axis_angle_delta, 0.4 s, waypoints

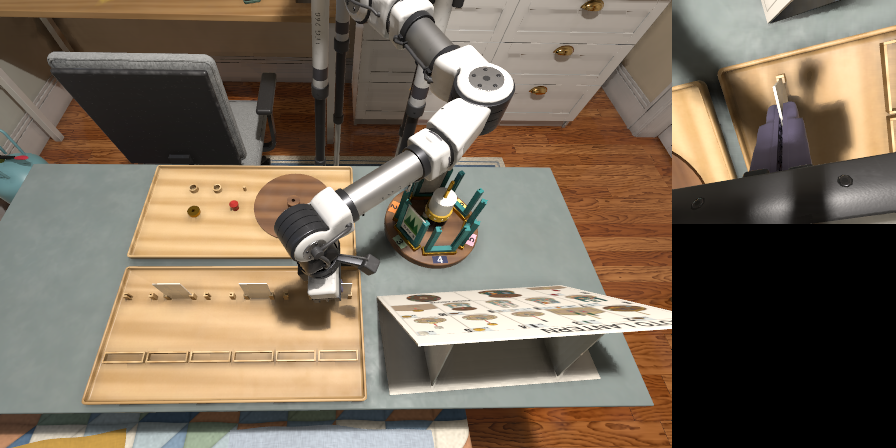R 789 70 880, -7 23 -97, 97 26 -1, 1. Base. Camera 1018 111 1509, -50 -11 -86, -25 97 2

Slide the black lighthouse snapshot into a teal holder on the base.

position: -0.3 0.5 6.6; rotation: 0.00 -0.01 -1.00 12.0; gripper: 0.0
base: 0.0 0.0 0.0
